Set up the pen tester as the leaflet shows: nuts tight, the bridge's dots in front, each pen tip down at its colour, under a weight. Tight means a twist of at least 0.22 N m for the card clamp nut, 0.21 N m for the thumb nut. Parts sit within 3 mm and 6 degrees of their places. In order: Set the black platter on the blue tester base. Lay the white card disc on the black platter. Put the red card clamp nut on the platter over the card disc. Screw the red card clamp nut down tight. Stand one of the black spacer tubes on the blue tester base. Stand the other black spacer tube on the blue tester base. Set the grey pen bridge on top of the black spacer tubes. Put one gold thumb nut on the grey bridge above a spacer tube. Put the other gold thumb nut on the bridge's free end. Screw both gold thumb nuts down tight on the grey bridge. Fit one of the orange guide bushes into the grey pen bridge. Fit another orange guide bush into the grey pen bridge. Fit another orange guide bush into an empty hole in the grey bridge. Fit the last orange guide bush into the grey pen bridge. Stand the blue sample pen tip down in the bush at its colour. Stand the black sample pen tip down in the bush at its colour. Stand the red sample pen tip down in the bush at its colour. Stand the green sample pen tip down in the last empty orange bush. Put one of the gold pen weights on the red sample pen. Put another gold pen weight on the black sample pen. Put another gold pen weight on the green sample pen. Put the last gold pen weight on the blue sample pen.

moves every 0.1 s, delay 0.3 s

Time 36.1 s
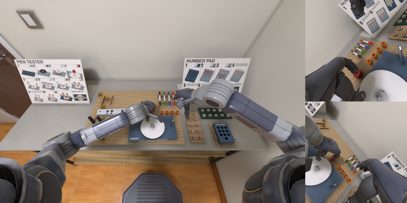C552 R533614331500600500466500594096t515488623i521606624m504606625r487607622l472604602e611587276 L495648343501600506467507406058t515492624i524419625m506418625r490460566l479461560e414611284 E500552

L499507510t500495500i500503500m500502500r500500499l500500499
L499504504t500498500i500500501m500499500r501500500l500499500
L499501500t500496500i500501501m500501500
Lt500501500i500498500m500499500l500500501
Lt500501500
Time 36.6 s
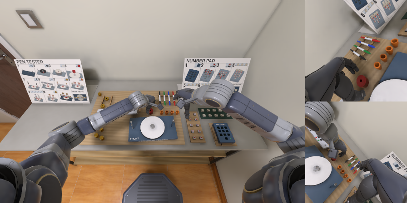C552 R533614331500600500466500594096t515488623i521606624m504606625r487607622l472604602e611587275 L495653355500600499465499406052t515488625i524421625m506421625r490460566l479461560e418606291 E500552

L499501499
L500507499
L501513498
L501514498e502503498
L500512499e501501499
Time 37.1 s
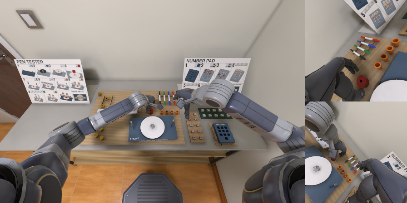C552 R533614331500600500466500594096t515488623i521606624m504606625r487607622l472604602e611587276 L495654356500600500466500406052t515487625i524420625m506420625r490460566l479461560e418607291 E500552

L499506499
hold
hold
hold
Lt500495500i500505500m500505500
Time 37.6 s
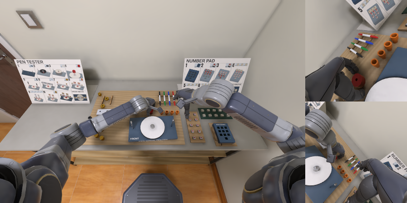C552 R533614331500600500466500594096t515488623i521606624m504606625r487607622l472604602e611587275 L495660355500600500465500406052t515487625i524419625m506420625r490460566l479461560e418608290 E500552

hold
Lt500495500i500505500m500505500
Lt500496500i500505500m500505500
Lt500496500i500505500m500505500
Lt500496500i500505500m500505500
Lt500495500i500505500m500505500
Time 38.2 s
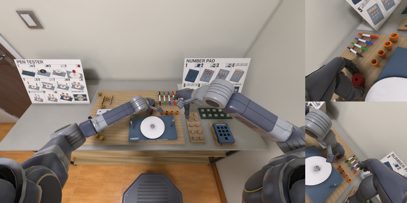C552 R533614331500600500466500594096t515488623i521606624m504606625r487607622l472604602e611587275 L495660355500600500466500406043t515482625i524424625m506425625r490460566l479461560e418608290 E500552

Lt500499500i500505500m500501500
Li500503500
Lt500492498m500504498l500500499
Lt501485497i499505499m500507498r500500497l501500497
Li499505498
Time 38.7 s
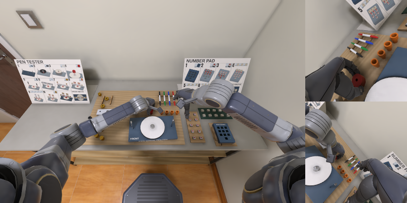C552 R533614331500600500466500594096t515488623i521606624m504606625r487607622l472604602e611587275 L495660355500600500466500406033t515479625i524432626m506430626r490460566l479461560e418608290 E500552

L500498499i499506498m500507498r500500497l501500497
L500496499t501487497r500500497l501500497
L500492499t501486497
L499488499i499506499m500508498r499500497l500500498
L500485495r499500497l500500498
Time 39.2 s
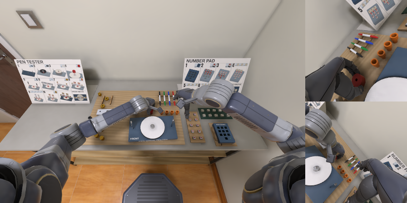C552 R533614331500600500466500594096t515488623i521606624m504606625r487607622l472604602e611587275 L495660355500600500466500406031t515477624i524432625m506431625r491460563l479461556e418608290 E500552

L501482488500499500500t501485497i499507499l500500498
L502478476500498500500i499507498r500499498l500499498
L504477464500498500500r500499498e495503494
L505477458500497500500t501484496i499508498m499509497l500499499e496503494
L505478458500497500500t501482496r500499499l500499499e500504495
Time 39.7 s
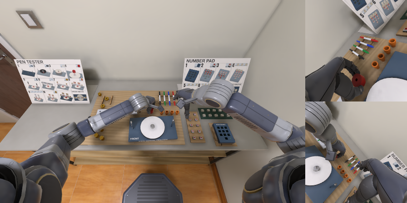C552 R533614331500600500466500594096t515488623i521606624m504606625r487607622l472604602e611587275 L496652352500600500467500406030t515477624i524432626m507431626r490460558l479461553e417607290 E500552

L504481462500497500500e502504497
L503486468m500509497r500498499l500499499
L503491476
L502497483
L501501489
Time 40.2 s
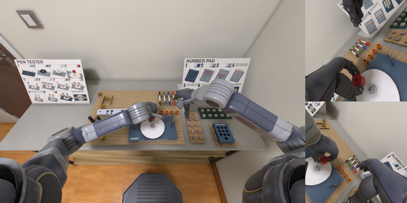C552 R533615331499600500466500594096t515488623i521606624m504606625r487607622l472604602e611587276 L498641332500600501471501404030t515477625i524432625m506431626r490459557l478459551e416610287 E500552

hold
hold
hold
L499500499
L499503499500500501500
